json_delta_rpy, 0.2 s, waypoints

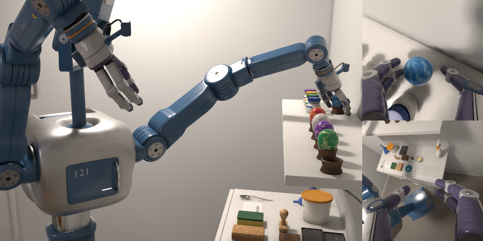R 526 -29 1449, 8 58 -81, 86 -45 -24, 48, tips 0 -33 146, 12 32 147, -12 32 147. L 395 797 1314, 3 55 -84, 94 -30 -16, 74, tips 0 44 145, 12 -51 147, -12 -44 146. Camera 1268 -373 1582, -83 51 -22, 53 85 -1

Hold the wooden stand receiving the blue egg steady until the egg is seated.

{"right": {"position": {"x": 0.1, "y": 0.0, "z": 0.0}, "rotation": {"roll": 0.0, "pitch": 0.0, "yaw": -0.1}, "grip": 0.39, "thumb": {"thumb_x": 0.0, "thumb_y": 0.0, "thumb_z": 0.1}, "index": {"index_x": 0.0, "index_y": 0.4, "index_z": 0.1}, "middle": {"middle_x": 0.0, "middle_y": 0.9, "middle_z": 0.1}}, "left": {"position": {"x": -1.3, "y": -2.5, "z": 5.9}, "rotation": {"roll": 0.0, "pitch": 0.1, "yaw": 0.0}, "grip": 0.56, "thumb": {"thumb_x": 0.0, "thumb_y": -0.3, "thumb_z": 0.0}, "index": {"index_x": 0.0, "index_y": 6.9, "index_z": 0.0}, "middle": {"middle_x": 0.0, "middle_y": 0.4, "middle_z": 0.0}}}
